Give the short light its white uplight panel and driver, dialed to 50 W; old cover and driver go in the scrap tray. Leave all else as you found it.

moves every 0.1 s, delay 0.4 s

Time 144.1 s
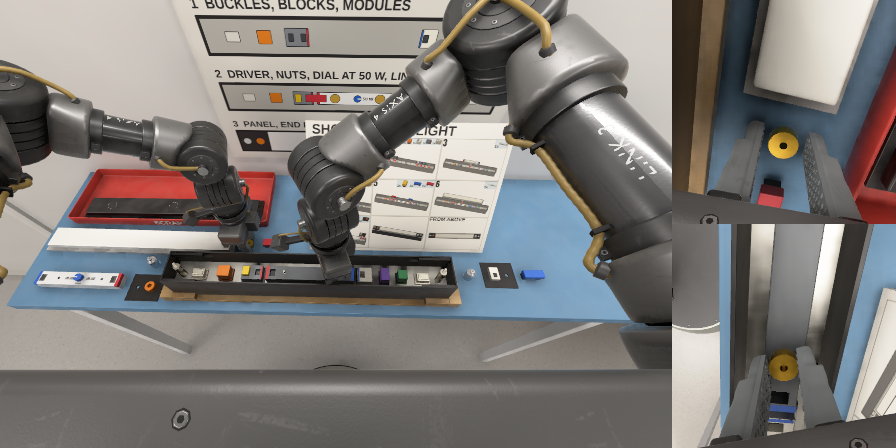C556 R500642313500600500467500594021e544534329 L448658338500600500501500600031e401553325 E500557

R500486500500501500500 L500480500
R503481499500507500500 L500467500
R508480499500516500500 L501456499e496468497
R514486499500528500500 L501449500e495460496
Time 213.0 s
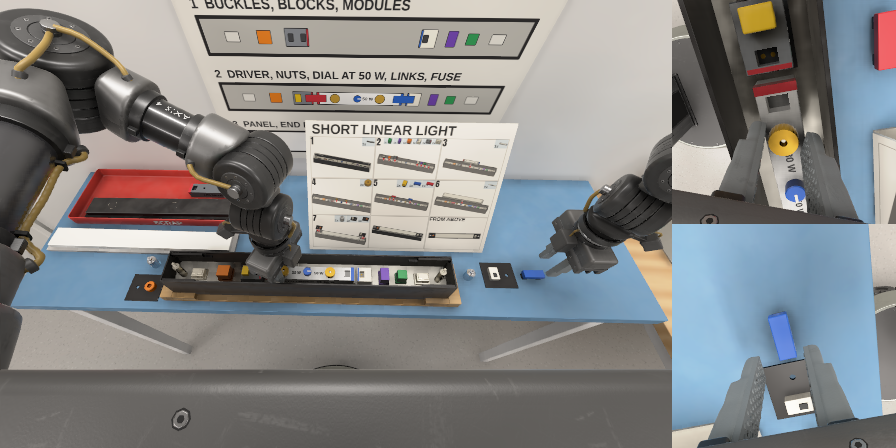C556 R616642318500600500498500400031e653544280 L475642313500600500532500595028e424546331 E500557

L500500500500448500484
L500500499500469500500
L500500500500495500500
L500500499500524500500
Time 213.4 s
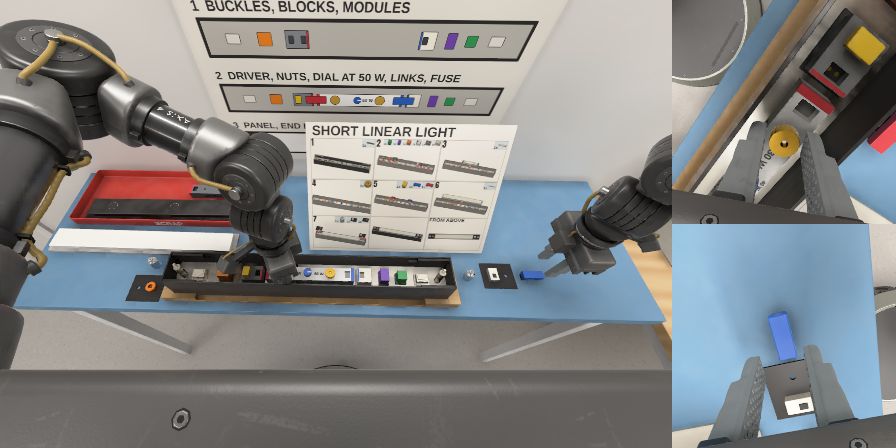C556 R616643318500600500498500400031e653544280 L475643313500600500452500588028e424548331 E500557

L500500499500545500500e502495501
L500500500500556500500
L500500500500557500500
L500500500500557500500
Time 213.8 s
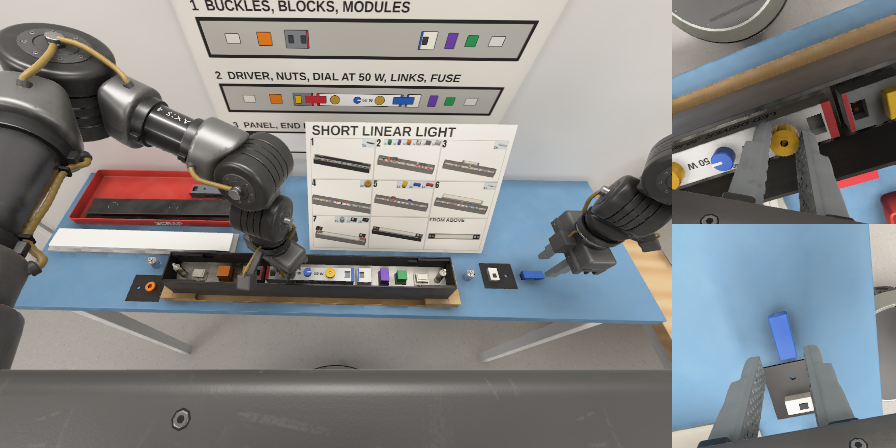C557 R616643318500600500498500400031e653544280 L475643313500600500419500558020e423548331 E500557

L500500500500557500500e504495501
L500500500500557500500
L500500500500557500500
L500500500500557500500
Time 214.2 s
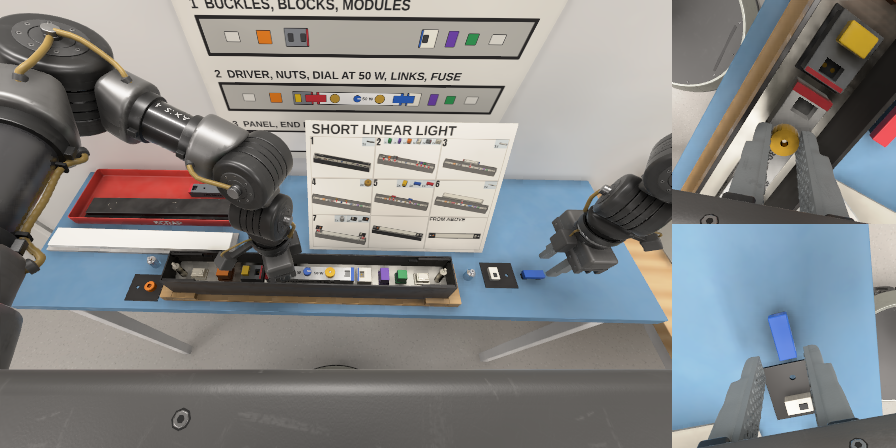C556 R616642318500600500498500400031e653544280 L475642313500600500478500597020e424546331 E500557

L500500500500557500500e504495500
L500500501500557500500
L500500501500557500500
L500500501500557500500e504496500
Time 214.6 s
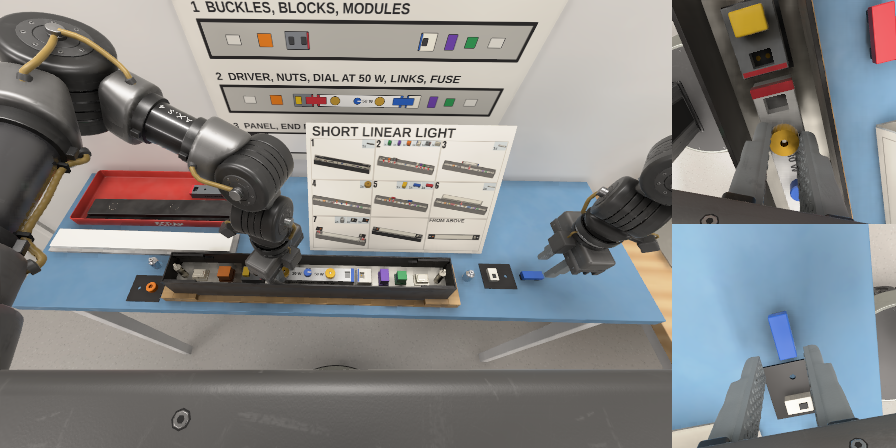C556 R616643318500600500498500400031e653545280 L475644313500600500557500582020e425546332 E500557

L500500501500557500500
L500500501500557500500
L500500501500557500500e504496500
L501500501500557500500
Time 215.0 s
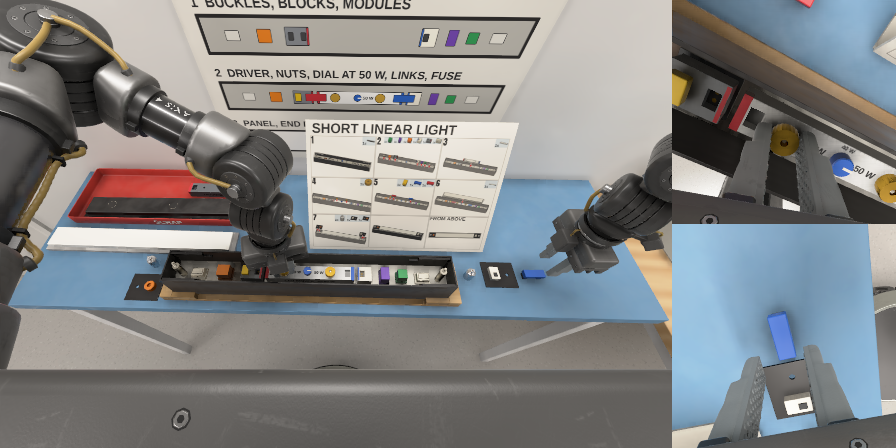C556 R616642318500600500498500400031e654544280 L475642313500600500599500514020e425543332 E500557

L501500501500557499500
L501500500500557499500e502494500
L501500500500557499500
L501500500500556500500
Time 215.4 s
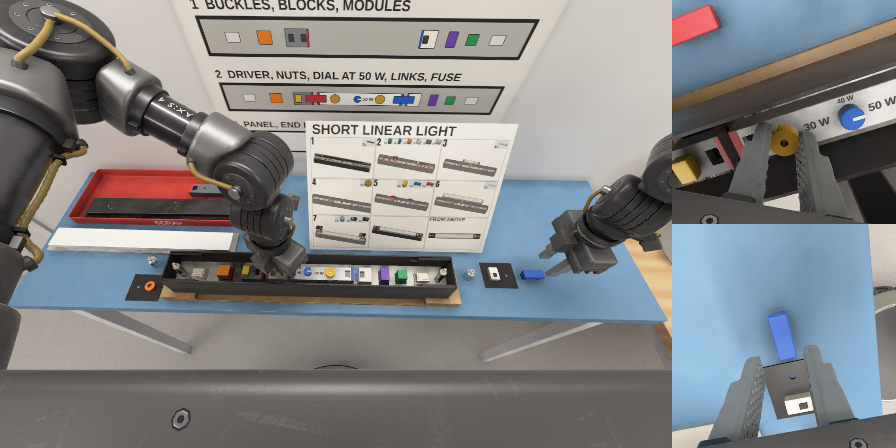C556 R616642318500600500498500400031e654544280 L475643313500600500577500436020e427542332 E500557

L501500500500557500500
L501500500500557499500
L501499500500557499500e501493500
L501499500500556500500
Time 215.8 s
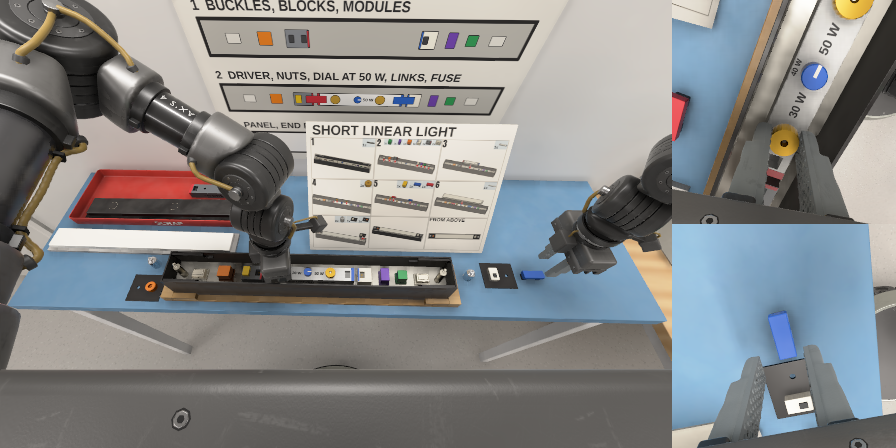C556 R616643318500600500498500400031e654544280 L475643313500600500495500400020e428540332 E500557

R500500500 L501499500500558500500
L501499500500558500500
L501499499500553500500
L500499499500534500500
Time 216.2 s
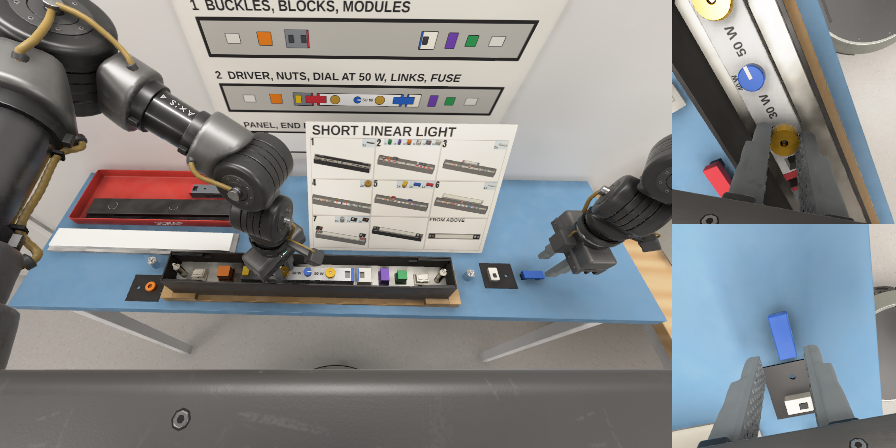C557 R616643318500600500498500400031e654544280 L475643313500600500431500428020e429539332 E500557

R500500500
L500499499500503500500
Le501496500
hold
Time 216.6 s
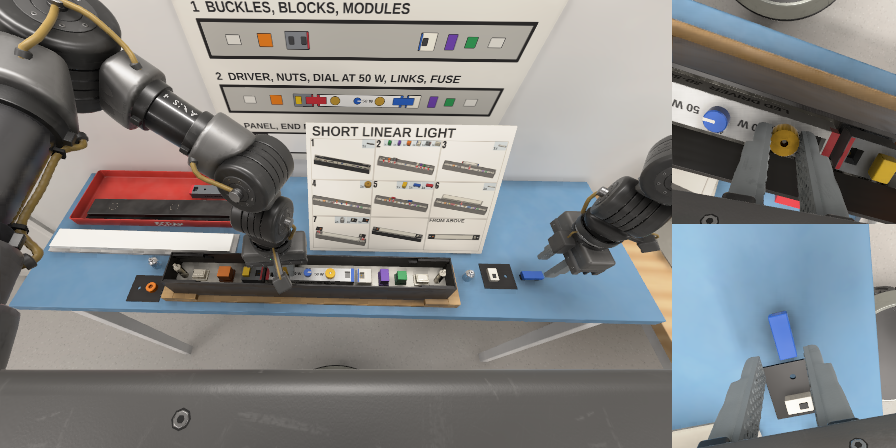C557 R616643318500600500498500400031e653544280 L475644313500600500400500500020e430538332 E500557

hold
hold
L500499499500497500514
L500499499500491500508
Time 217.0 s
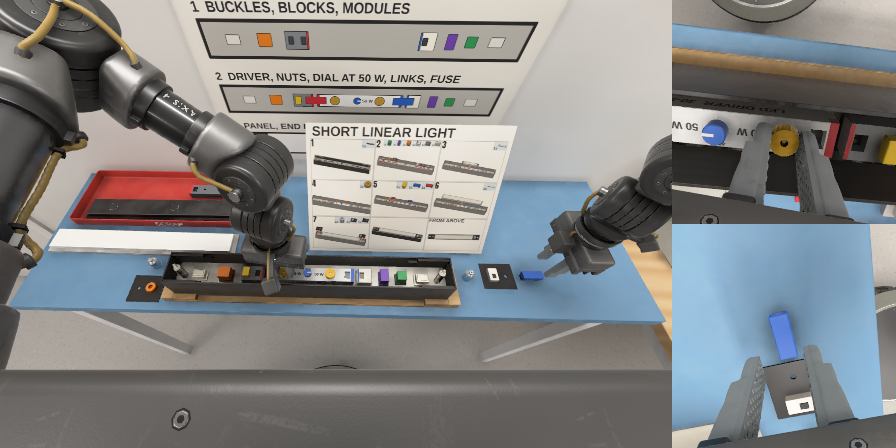C557 R616643318500600500498500400031e653544280 L475644313500600500401500513020e430537332 E500557

L500499500500472500500
L500500500500454500500
L500501500500445500500
L499501500500444500500e498503500
